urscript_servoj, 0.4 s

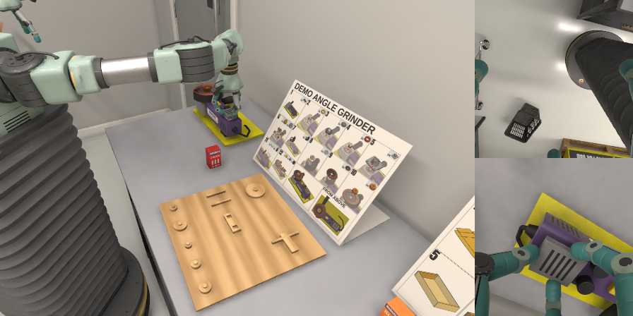R joints 100 67 -109 77 -113 97 112, 491 -530 116, 0 0 -100, 67 74 0, 41, tips 0 -26 145, 25 14 146, -27 15 146. L joints 114 49 -82 116 -113 133 -67, 392 226 338, 0 0 -100, 0 -100 0, 142, tips 0 82 147, 71 -41 147, -71 -41 147. Torso joints 402. Base. Camera -439 -868 663, 75 25 -61, 31 -95 0
servoj([1.7419, 1.1640, -1.9102, 1.3385, -1.9795, 1.6851, 1.9538]) # right
rq_move(182) # right
set_thumb([0.000, -0.026, 0.145]) # right
set_index([0.025, 0.014, 0.146]) # right
set_middle([-0.027, 0.015, 0.146]) # right
servoj([1.9940, 0.8472, -1.4380, 2.0195, -1.9687, 2.3260, -1.1741]) # left
rq_move(0) # left
set_thumb([0.000, 0.082, 0.147]) # left
set_index([0.071, -0.041, 0.147]) # left
set_middle([-0.071, -0.041, 0.147]) # left
set_torso([0.402])
set_base([0.000, 0.000, 0.0000])

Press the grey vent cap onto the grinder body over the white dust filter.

servoj([1.7227, 1.1657, -1.9057, 1.3367, -1.9745, 1.6668, 1.9672]) # right
rq_move(209) # right
set_thumb([0.000, -0.014, 0.141]) # right
set_index([0.001, 0.007, 0.136]) # right
set_middle([-0.004, 0.007, 0.137]) # right
set_base([0.000, 0.000, -0.0004])
